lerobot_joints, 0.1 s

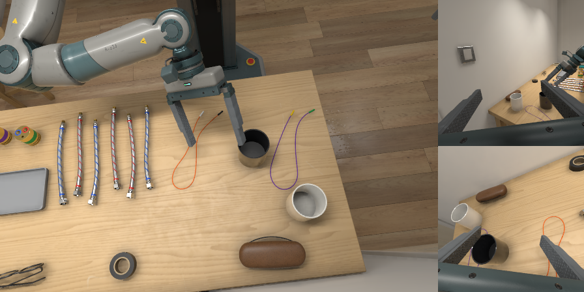R joints 66 27 -80 125 30 -91 -65, 610 -22 132, 65 18 -74, -25 -87 -43, 128. L joints 5 45 38 102 -64 79 -47, 536 481 316, 63 -77 -7, -77 -64 2, 128. Torso joints 711. Camera 853 -1 751, -34 -2 -94, 11 99 -6
{"right_j1.pos": 66.1, "right_j2.pos": 26.7, "right_j3.pos": -80.2, "right_j4.pos": 125.2, "right_j5.pos": 29.8, "right_j6.pos": -91.0, "right_j7.pos": -65.4, "right_grip.pos": 100, "left_j1.pos": 5.2, "left_j2.pos": 45.1, "left_j3.pos": 38.2, "left_j4.pos": 101.7, "left_j5.pos": -64.2, "left_j6.pos": 79.0, "left_j7.pos": -47.2, "left_grip.pos": 100, "t1.pos": 710.6}

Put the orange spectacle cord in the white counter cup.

{"right_j1.pos": 69.3, "right_j2.pos": 26.0, "right_j3.pos": -82.6, "right_j4.pos": 125.5, "right_j5.pos": 36.9, "right_j6.pos": -99.4, "right_j7.pos": -68.8, "right_grip.pos": 100, "left_j1.pos": 5.2, "left_j2.pos": 45.1, "left_j3.pos": 38.2, "left_j4.pos": 101.7, "left_j5.pos": -64.2, "left_j6.pos": 79.1, "left_j7.pos": -47.2, "left_grip.pos": 100, "t1.pos": 710.6}
